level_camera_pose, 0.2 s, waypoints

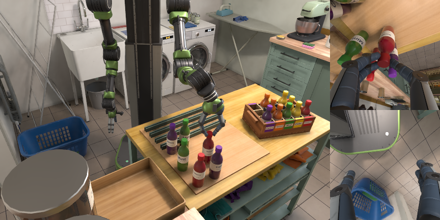R -372 1158 1500, -1 100 -9, -7 -9 -99, 126, tips 0 -75 146, 12 74 147, -12 74 147. L 203 678 839, -5 94 -33, 100 4 -4, 17, tips 0 16 144, 12 -18 147, -12 -18 147. Base. Camera 1731, 1 56 83, 100 -1 0
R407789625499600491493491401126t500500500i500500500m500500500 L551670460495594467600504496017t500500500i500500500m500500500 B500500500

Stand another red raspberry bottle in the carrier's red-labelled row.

R407790625499599490493490401126 L551651460495594466600504496002t500479490i500520492m500518492 B500501500
